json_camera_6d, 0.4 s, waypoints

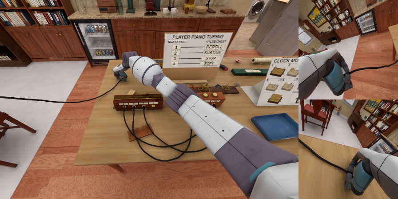R -228 -158 919, 2 62 78, -85 -40 34, 0, tips 25 44 132, 27 70 135, 9 54 80. L -593 12 355, 1 65 76, 64 58 -50, 0, tips 24 -44 134, 28 -68 136, 9 -56 79. Base. Head -8 50. Camera 1401, 0 -64 -77
{"right": {"position": [-0.228, -0.158, 0.919], "rotation": [-0.521, 0.675, -0.523, -0.854, -0.397, 0.338], "gripper": 0.000, "thumb": [0.025, 0.044, 0.132], "index": [0.027, 0.070, 0.135], "middle": [0.009, 0.054, 0.080]}, "left": {"position": [-0.593, 0.012, 0.355], "rotation": [0.766, -0.493, 0.411, 0.642, 0.583, -0.498], "gripper": 0.000, "thumb": [0.024, -0.044, 0.134], "index": [0.028, -0.068, 0.136], "middle": [0.009, -0.056, 0.079]}, "base": [0.000, 0.000, 0.000], "head": [-0.138, 0.873]}

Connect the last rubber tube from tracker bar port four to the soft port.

{"right": {"position": [-0.228, -0.165, 0.911], "rotation": [-0.521, 0.675, -0.523, -0.854, -0.396, 0.338], "gripper": 0.000, "thumb": [0.027, 0.063, 0.122], "index": [0.031, 0.051, 0.123], "middle": [0.009, 0.056, 0.079]}, "left": {"position": [-0.593, 0.012, 0.356], "rotation": [0.767, -0.493, 0.410, 0.641, 0.584, -0.498], "gripper": 0.000, "thumb": [0.026, -0.061, 0.127], "index": [0.033, -0.046, 0.118], "middle": [0.009, -0.055, 0.080]}, "base": [0.000, 0.000, 0.000], "head": [-0.138, 0.873]}
